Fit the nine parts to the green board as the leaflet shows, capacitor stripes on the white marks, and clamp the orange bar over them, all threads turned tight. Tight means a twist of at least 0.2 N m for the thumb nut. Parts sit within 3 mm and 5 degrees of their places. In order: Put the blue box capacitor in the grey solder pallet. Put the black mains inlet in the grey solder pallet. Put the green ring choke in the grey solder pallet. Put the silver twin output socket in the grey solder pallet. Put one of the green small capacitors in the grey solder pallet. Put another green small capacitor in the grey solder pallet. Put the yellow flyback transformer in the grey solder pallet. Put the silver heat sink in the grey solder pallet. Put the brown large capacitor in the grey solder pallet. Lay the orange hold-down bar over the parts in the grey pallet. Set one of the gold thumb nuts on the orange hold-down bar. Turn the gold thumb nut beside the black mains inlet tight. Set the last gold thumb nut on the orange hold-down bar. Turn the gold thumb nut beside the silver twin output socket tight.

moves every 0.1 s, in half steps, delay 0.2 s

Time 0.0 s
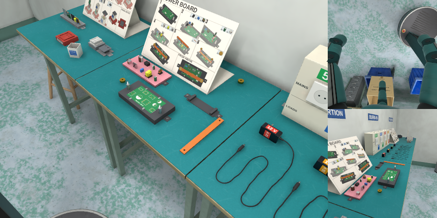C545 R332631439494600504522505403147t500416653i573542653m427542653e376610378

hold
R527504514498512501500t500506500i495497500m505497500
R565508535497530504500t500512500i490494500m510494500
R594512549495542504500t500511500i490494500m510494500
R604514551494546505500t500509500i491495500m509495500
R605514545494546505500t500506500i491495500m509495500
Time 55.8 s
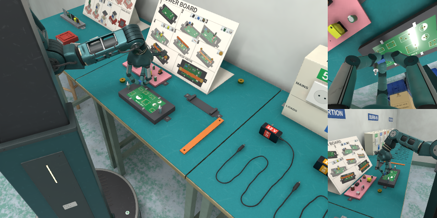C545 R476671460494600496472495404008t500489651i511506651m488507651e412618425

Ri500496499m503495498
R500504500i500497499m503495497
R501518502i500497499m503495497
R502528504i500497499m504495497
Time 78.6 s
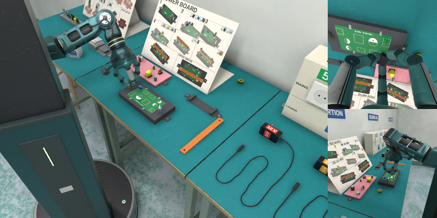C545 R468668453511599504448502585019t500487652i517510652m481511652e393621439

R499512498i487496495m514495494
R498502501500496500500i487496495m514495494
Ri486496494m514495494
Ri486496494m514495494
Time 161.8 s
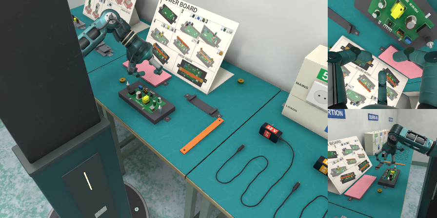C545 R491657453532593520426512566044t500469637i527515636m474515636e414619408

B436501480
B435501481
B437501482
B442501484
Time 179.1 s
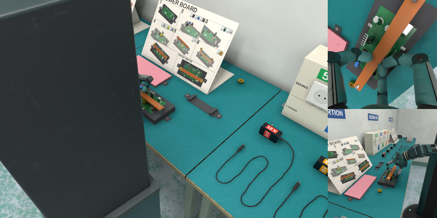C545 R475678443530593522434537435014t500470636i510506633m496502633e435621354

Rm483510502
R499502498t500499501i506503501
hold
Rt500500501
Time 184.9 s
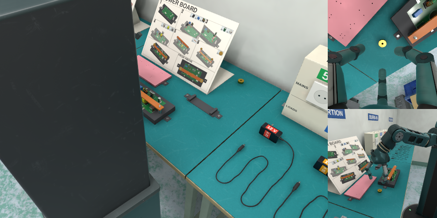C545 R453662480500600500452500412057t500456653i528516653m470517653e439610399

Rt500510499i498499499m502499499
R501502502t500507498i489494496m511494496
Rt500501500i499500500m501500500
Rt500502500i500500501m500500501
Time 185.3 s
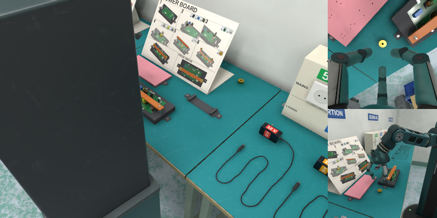C545 R453663481500600500452500412039t500469652i523513652m476514652e439610399

Rt500511496i489494495m511494495
R500502500t500500501i502501501m499500501
R502522499t500501501i499500500m502499500
R503550496501500502500t500497502i508505503m493504503
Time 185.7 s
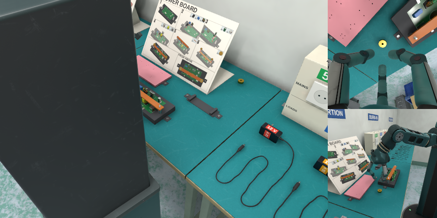C545 R453663480501600500452500412024t500476650i516509649m483510649e439610399

R503564496
R501566497
R500558500
R498552501
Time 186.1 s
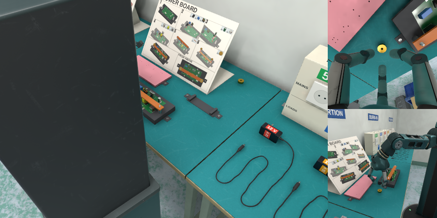C545 R454674480500600500452500412037t500473652i523513652m477513652e440610399

R498538501
R500526500
R500516500
R500510500
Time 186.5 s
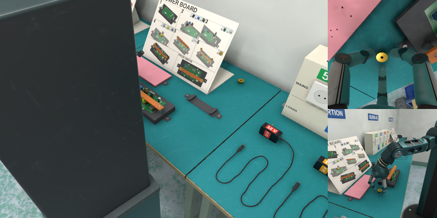C545 R453683480500600500452500412037t500473652i524514652m477514652e440609401

R500506500
hold
hold
Rt500503500i497498500m504498500
Rt500504500i496498500
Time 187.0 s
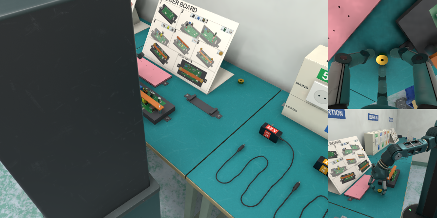C545 R453684480500600500452500412037t500473652i524514652m477514652e440609401

Rm504498500
Rt500504500i496498500m504498500
Rt500504500i496498500m504498500
Rt500504500i496498500m504498500
Rt500504500i496498500m504497500
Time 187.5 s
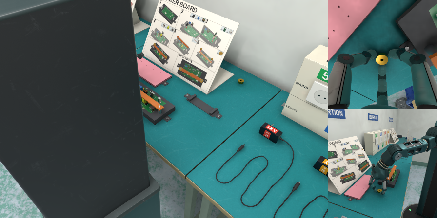C545 R453684480500600500452500412028t500478652i520511652m481511652e440609401

Rt500499500i496498500m502499500
Rt500501499i498499499m502499499
Rt500506497i492496496m508495496
Rt500512495i487492493m514492492
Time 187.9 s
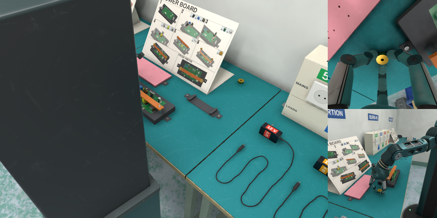C545 R453684480500600500452500412023t500479652i517510653m483510653e440609401

Rt500513494i485491491m517490491
hold
Rt500512495m515491492
Rm515491492
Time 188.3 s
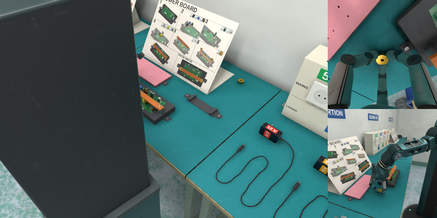C545 R453685480500600500452500412019t500482651i515509651m484509652e440609401

hold
hold
R500486500
R500468500502500499500
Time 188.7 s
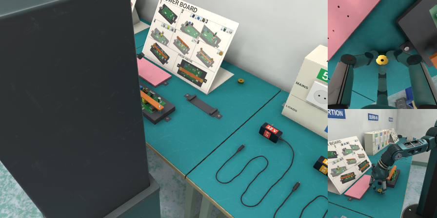C545 R453685480500600500452500412019t500482652i515509651m484509652e440609401

R500438500514502498500
R501414493527502496500
R506416475547502491500
R514432456563504488500
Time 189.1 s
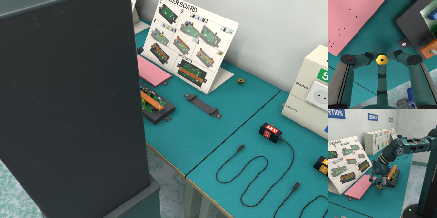C545 R454673480501599510452509413019t500482652i515509651m484509652e439613393

R525458431542506491500
R536482417503508496500
R535506435461508505500
R526520461432506515500
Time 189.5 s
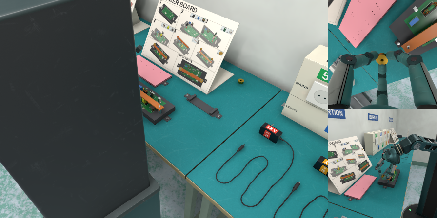C545 R459663467508593535450534421019t500482652i515509651m484509652e437620368

R512514488442504512500
R504506498
R501500497494500501500
R499496494
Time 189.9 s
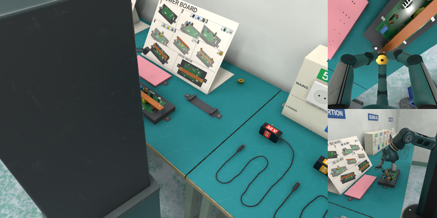C545 R462666462502600501446502416019t500482652i515509651m484509652e440618381

R500498496500500500500
R500506496
R503512496498500501500
R502514495i486491493m515490492
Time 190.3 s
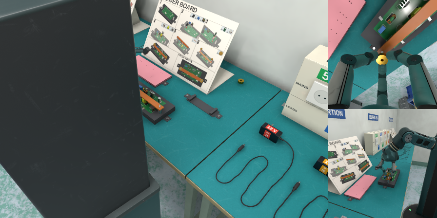C545 R462666460502600501446502416019t500482652i515509651m484509652e440618381

R501512497i486491493m515490492
R499510498i486491493m515490492
R499510498t500512494i486491492m515490492
R498508501i486491492m515490492
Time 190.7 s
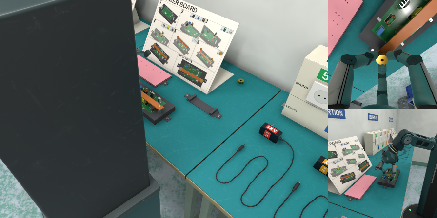C545 R462669460502600500446501416019t500482652i516509652m484509652e440618380

R498508501500502500500i486491492m514490492
R498506501498530501500i486491492m514490492
R500506500498564501500i486491492m515490492
R498506501500586500500i486491492m514490492
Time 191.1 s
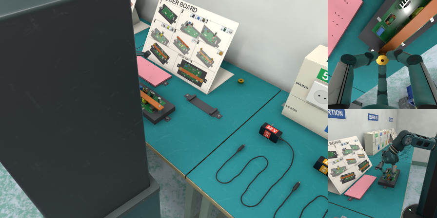C545 R462669460501600500440501420019t500482651i516509652m484509652e440618381

R498506501499592498500i486491492m515490492
R500506500499594498500i486491492m514490492
R500506500498592501500i486491492m514490492
R500506500498592501500i486491492m514490492
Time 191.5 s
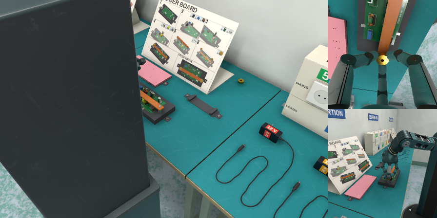C545 R462669460501600500404501472019t500482651i516509652m484509652e439615390

R500506500497592499500i486491492m514490492
R502502499497564499500i486491492m514490492
R501498497497528499500i486491492m514490492
R501498497i486491492m514490492
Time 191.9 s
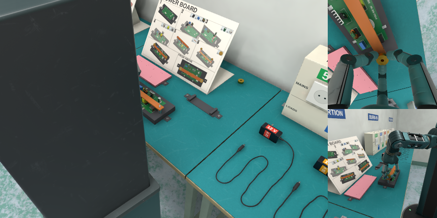C545 R462669460501600499404501529019t500482651i516509652m484509652e439610400

Ri486491492m514490492
R500500500500500500500i486491492m514490492
R500500500i486491492m514490492
Ri486491492m514490492
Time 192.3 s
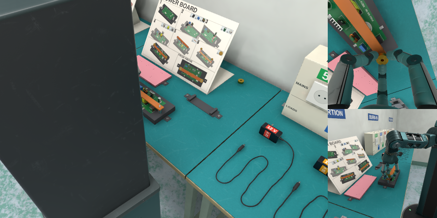C545 R462669460501600498405501532019t500482651i516509652m484509652e439609401

R500498500i486491492m514490492
R500494500i486491492m514490492
R500494500500490500500i486491492m514490492
R501496502501478502500i486491492m514490492
R501498502501472502500i486491492m514490492
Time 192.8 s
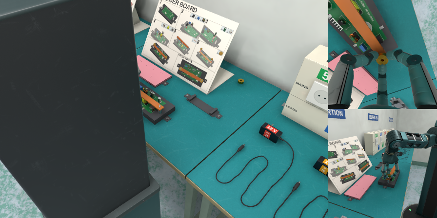C545 R462668460501600498405501532019t500482651i516509652m484509652e439610400

R500498500500470500500i486491492m514490492
R500498500500470500500i486490492m514490492
R499498503501470502500i486490492m514490492
R501500502501470502500i486490492m514490492
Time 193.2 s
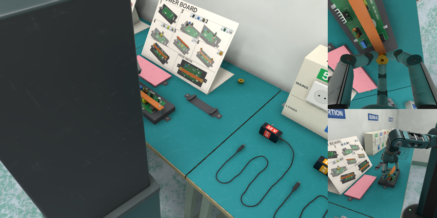C545 R462668460500600498401501511019t500482651i516509652m484509652e439611397

R500500500500470500500i486490492m514490492
R500500500500470500500i486490492m514490492
R499500498500470500500i486490492m514490492
R500500500500470500500i486490492m514489492
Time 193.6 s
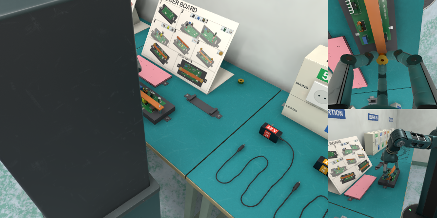C545 R462667461500600498401500489019t500482651i516509652m484509652e439613393

R500500500500470500500i486490492m514489492
R500500500500470500500i486490492m514489492
R500500500500470500500i486490492m514489492
R500500500500470500500i486490492m514489492
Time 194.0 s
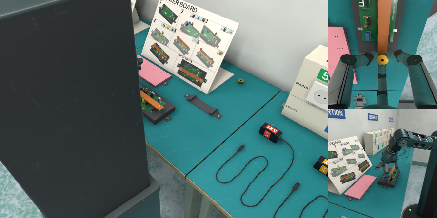C545 R462668461500600498405500468019t500482651i516509652m484509652e439615390

R502500499500470500500i486490492m514489492
R500498500503470501500i486490492m514489492
R500500500501470502500i486490492m514489492
R499500498500470500500i486490492m514489492
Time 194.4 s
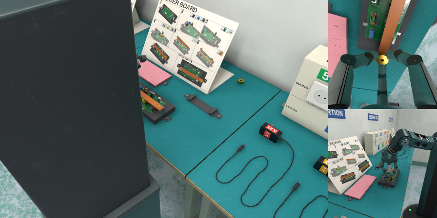C545 R462668461501600498415500447019t500482651i516509652m484509652e439616387

R500500500500470500500i486490492m514489492
R500500500500472500500i486490492m514489492
R500500500500472500500i486490492m514489492
R500500500500470500500i486490492m514489492
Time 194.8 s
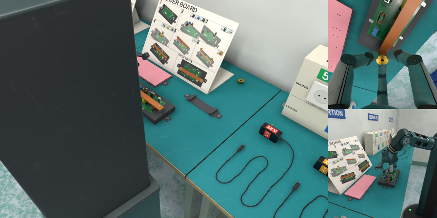C545 R462668461501600498428499430019t500482651i516509652m484509652e440617384

R500500500500470500500i486490492m514489492
R500500500500480500500t500511495i486490492m514489492
R500502500i486490492m514489492
Ri486490492m514489492
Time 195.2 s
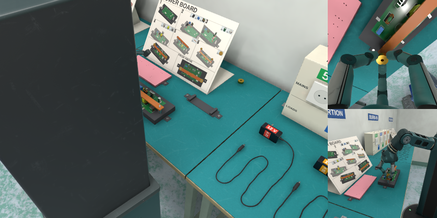C545 R462668461501600498445499417019t500482651i516509652m484509652e440617382

R499502498501500502500i486490492m514489492
R499502498i486490492m514489492
Ri486490492m514489492
R500500500i486490492m514489492
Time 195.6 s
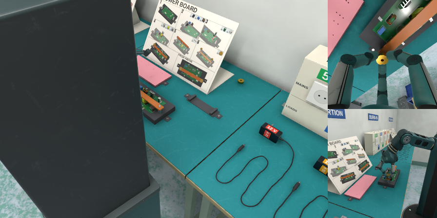C545 R462668461501600499446499416019t500482652i516509652m484509652e440617382

Ri486490492m514489492
Ri486490492m514489492
Ri486490492m514489492
Ri486490492m514489492
R499498498i486490492m514489492
Ri486490492m514489492
Ri486490492m514489492
Ri486490492m514489492
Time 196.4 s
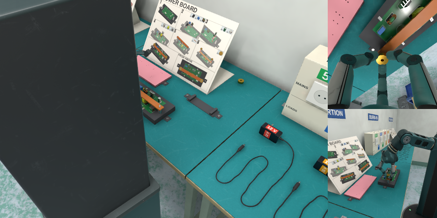C545 R462668461501600499446499416019t500482652i516509652m484509652e440617382

Ri486490492m514489492
R500500500499500498500i486490492m514489492
R501500502i486490492m514489492
R501502502i486490492m514488492
R501504502i486490492m514488492
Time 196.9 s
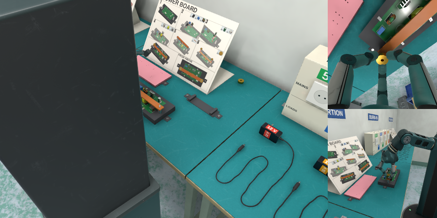C545 R462668461501600498446499416019t500482652i516509652m484509652e440617382

R500506500i486490492m514488492
R500508500i486490491m514488491
R500510500i486490491m514488491
Ri486490492m514488491
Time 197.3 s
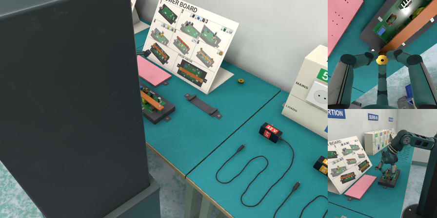C545 R462669461501600498446499416019t500482652i515509652m484509652e440617382

Ri486490492m514488491
Ri486490492m514488492
Ri486490492m514488492
Ri486490492m514488492
Ri486490492m514488492
R500502500500514500500i486490492m514488491
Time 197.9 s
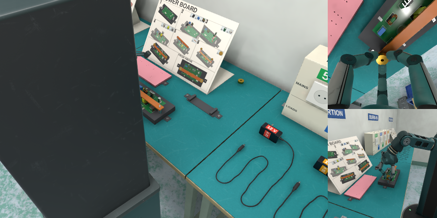C545 R462670461501600499446499416019t500482652i516509652m484509652e440617382

R500502500500550500500i486490492m514488491
R500500500500580500500i486490492m514488491
R500500500500594500500i486490492m514488492
R500502500499596498500i486490492m514488492
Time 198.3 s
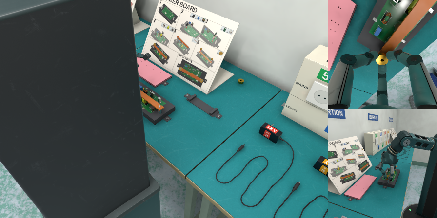C545 R462670461500600498423499437019t500482652i515509652m484509652e440616385

R500500500499596498500i486490492m514488492
R500500500500596500500i486490492m514488492
R500502500500596500500i486490492m514488491
R500500500498582501500i486490492m514488491
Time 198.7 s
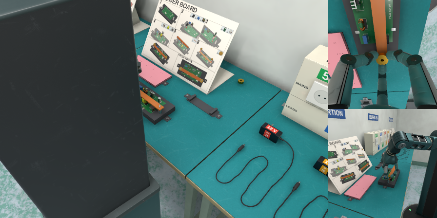C545 R462670461500600499400500502019t500482652i515509652m484509652e439612396

R500494500498546501500i486490492m514488491
R500492500i486490492m514488491
Ri486490492m514488491
Ri486490492m513488492
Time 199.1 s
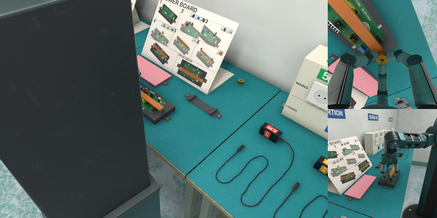C545 R462670461499600498408500539019t500482652i516509652m484509652e440608403

Ri486490492m513488492
Ri486490492m513488492
Rt500507497i491494495m508492495
Rt500501499i498499499m502499499
Rt500499500i501500500m499500500
Rt500499500i501501500m499501500
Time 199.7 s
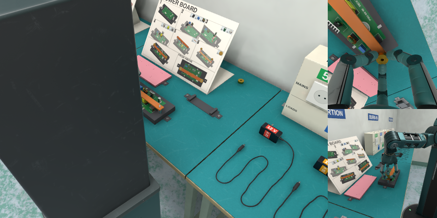C545 R462670461499600498408500538021t500481652i516509652m484509652e440608403

Rt500498500i501501500m499501500
Rt500498500i502501500m498501500
Rt500493500i506504500m493504500
hold
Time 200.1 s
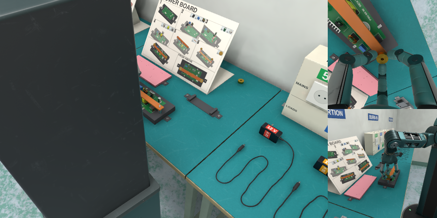C545 R462669461499600499408500538025t500478652i518510652m482511653e440608403

Rt500495500i505503500
hold
hold
hold
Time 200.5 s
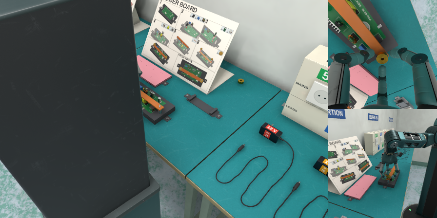C545 R462669461499600498408500538039t500472652i524514652m475514653e440608403

R523502493502488499500
R541504489503474496500t500499500
R529504511503468496500
R501502535502468499500
R472500540500468500500
